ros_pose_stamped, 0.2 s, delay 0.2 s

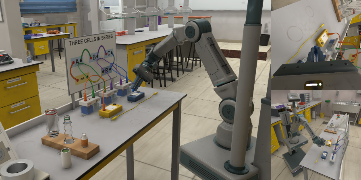R 560 196 104, -15 69 -71, 15 72 68, 10. Base. Camera -609 926 530, 81 -51 -30, -54 -84 -2
pose: {position: {x: 0.5604, y: 0.1957, z: 0.1040}, orientation: {x: -0.041, y: -0.923, z: -0.371, w: 0.097}}
gripper: {position: 0.0100}
base: {forward: 0.0000, left: 0.0000, turn_left: 0.000}

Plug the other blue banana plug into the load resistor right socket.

pose: {position: {x: 0.6087, y: 0.1477, z: 0.1160}, orientation: {x: 0.008, y: -0.929, z: -0.321, w: -0.187}}
gripper: {position: 0.0000}
